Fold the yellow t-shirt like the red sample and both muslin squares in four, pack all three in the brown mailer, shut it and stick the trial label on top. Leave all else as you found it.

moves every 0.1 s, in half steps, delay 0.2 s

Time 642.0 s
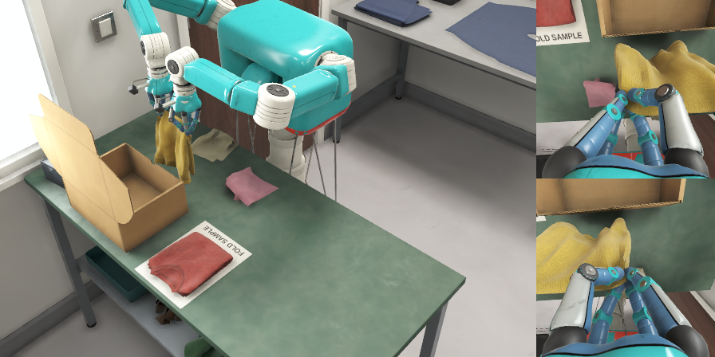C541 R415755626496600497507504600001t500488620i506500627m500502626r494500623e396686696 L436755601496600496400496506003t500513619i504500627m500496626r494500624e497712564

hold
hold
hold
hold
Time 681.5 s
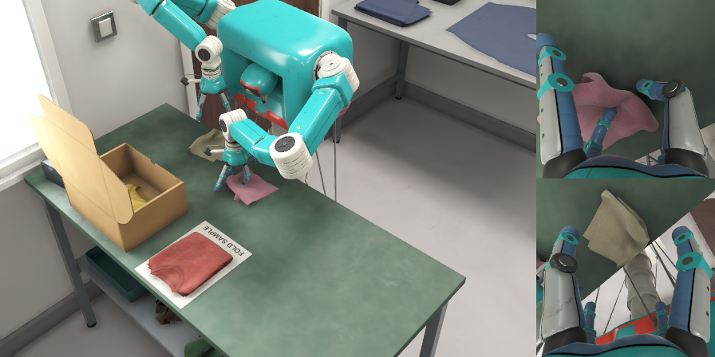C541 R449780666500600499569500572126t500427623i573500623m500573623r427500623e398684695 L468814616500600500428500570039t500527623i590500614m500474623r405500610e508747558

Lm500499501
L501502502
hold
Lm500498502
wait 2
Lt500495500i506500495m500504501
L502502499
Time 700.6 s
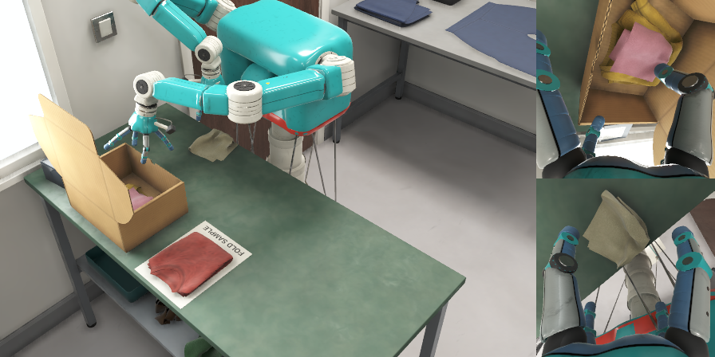C541 R449780666500600499569500572126t500427623i573500623m500573623r427500623e398684696 L398773602473595482542494410089t500552623i596500608m500449623r404500608e478720583

L505496514508478504500
L505496511507480503500
L504496512505482504500
L502494510505484504500
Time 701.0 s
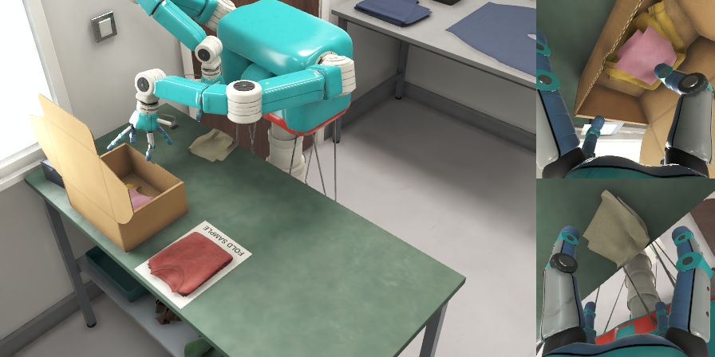C541 R449780666500600499569500572126t500427623i573500623m500573623r427500623e398684696 L398773604474595483558501418089t500552623i596500608m500449623r404500608e478721584

L504496509504486502500
L503496508504488502500
hold
hold
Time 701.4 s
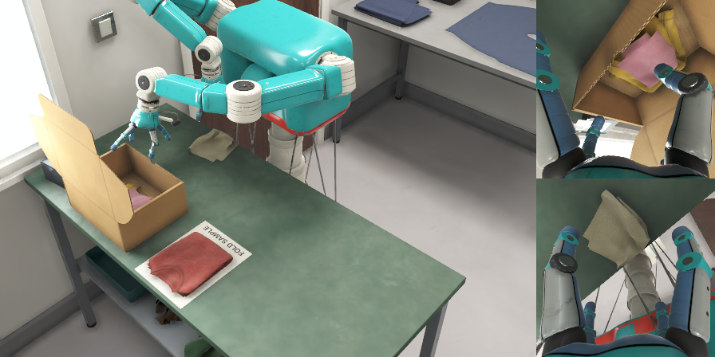C541 R449780666500600499569500572126t500427623i573500623m500573623r427500623e398684696 L399772606474595483567505426089t500552623i596500608m500449623r404500608e478721584

hold
L503502498500500497500
L504506492504498495500
L504512488507498493500
L505516487508500490500
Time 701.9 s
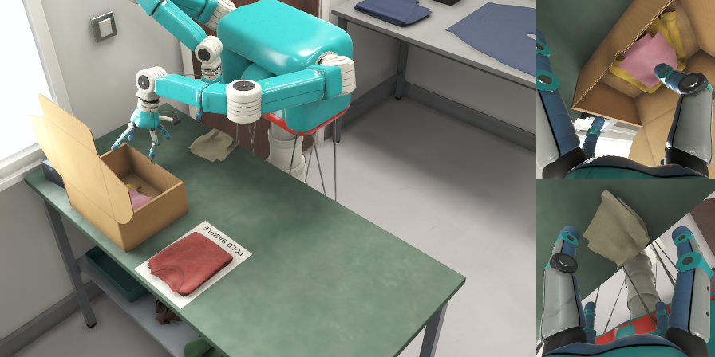C541 R449780666500600499569500572126t500427623i573500623m500573623r427500623e398684696 L399773606474595483568506427089t500552623i596500608m500449623r404500608e478721584

L505522487506500488500
L504526488509498489500
L503532490511496488500
L504534492508498487500
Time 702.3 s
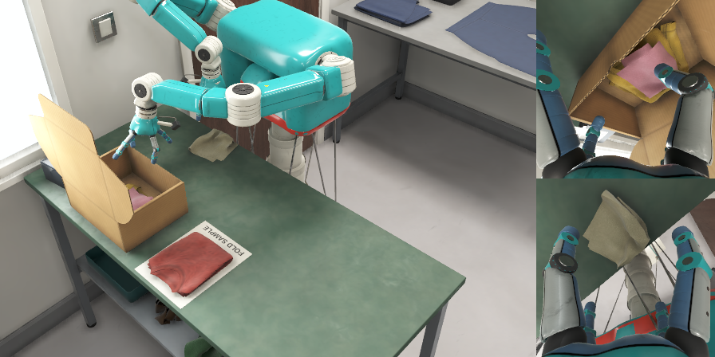C541 R449780666500600499569500572126t500427623i573500623m500573623r427500623e398684696 L400777603482598488569504428089t500552623i596500608m500449623r404500608e477724585

L504538495506498488500
L503538498505498489500
L503540498504498492500
L502538499503498493500
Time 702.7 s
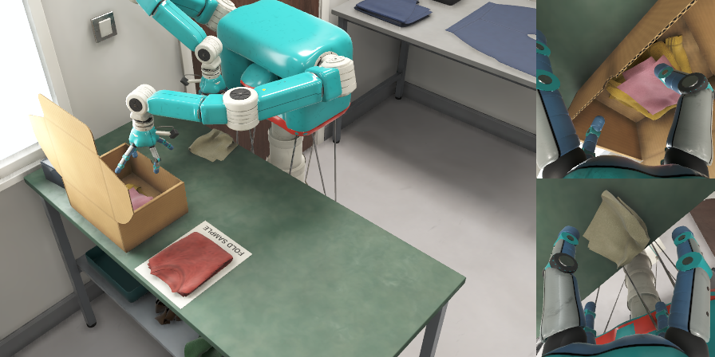C541 R449780666500600499569500572126t500427623i573500623m500573623r427500623e398684696 L401785602491599495571503430089t500552623i596500608m500449623r404500608e476729588

L501532502501498494500
L501524502500498497500
L503512500
L502502499500500500500
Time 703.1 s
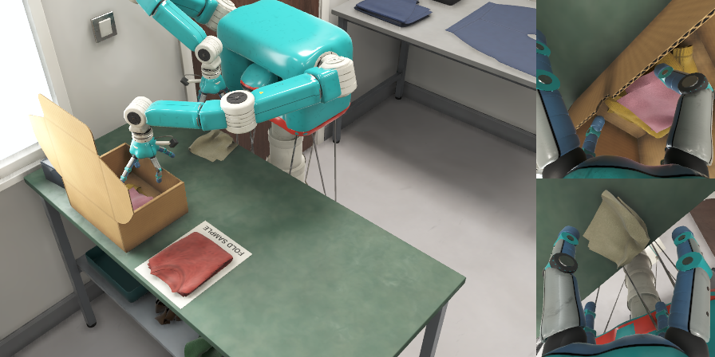C541 R449780666500600499569500572126t500427623i573500623m500573623r427500623e398684696 L401794601497600497572500431089t500552623i596500608m500449623r404500608e474734592

hold
hold
hold
L501496502
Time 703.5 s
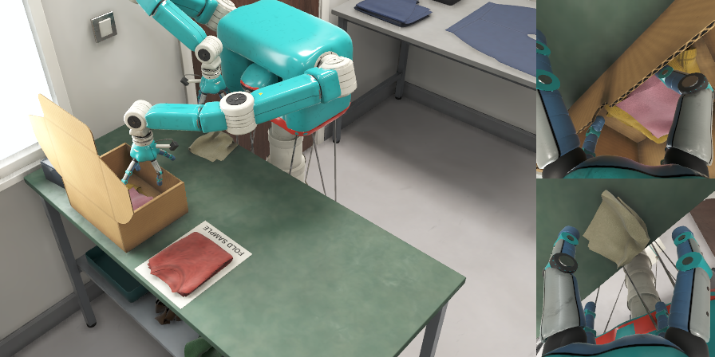C541 R449780666500600499569500572126t500427623i573500623m500573623r427500623e398684696 L401796601497600497572500431089t500552623i596500608m500449623r404500608e474735592

hold
hold
L501496502
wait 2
L503496505
L507496507
L510496510
L514498512502500499500
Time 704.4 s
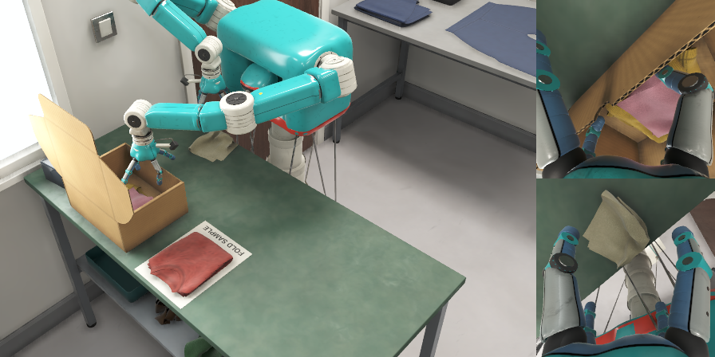C541 R449780666500600499569500572126t500427623i573500623m500573623r427500623e398684696 L401795602497600497572500431089t500552623i596500608m500449623r404500608e474735592

L517498517
L519498521
L521498522
L522496524502500499500
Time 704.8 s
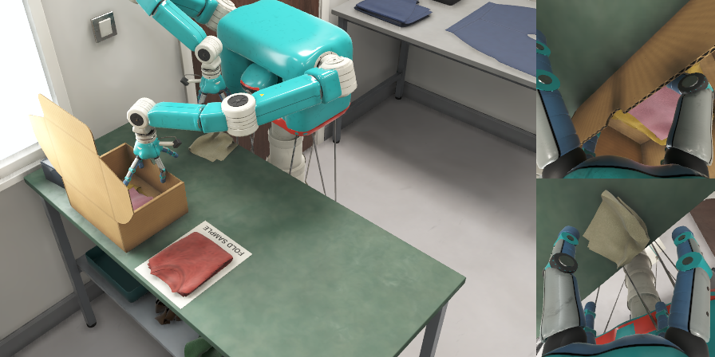C541 R449780666500600499569500572126t500427623i573500623m500573623r427500623e398684696 L404795604498600498572500431089t500552623i596500608m500449623r404500608e475735589

L523496525
L524496527502500499500
L526496526
L523496523502500499500
